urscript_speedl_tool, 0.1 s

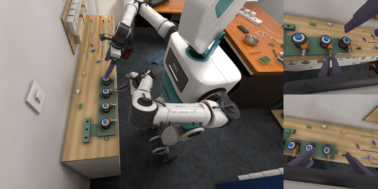R -142 652 643, -37 93 -5, -13 0 99, 128. L -63 754 547, -60 77 21, -11 -34 93, 10. Base. Camera 1617, 9 82 57, 99 -10 0

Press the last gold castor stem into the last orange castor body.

speedl(in_tool([0.000, 0.000, 0.000, 0.00, 0.00, 0.00]), a=5) # right
rq_move(0) # right
speedl(in_tool([0.000, 0.000, 0.000, 0.00, 0.00, 0.00]), a=5) # left
rq_move(255) # left
set_base([0.000, 0.000, 0.00])
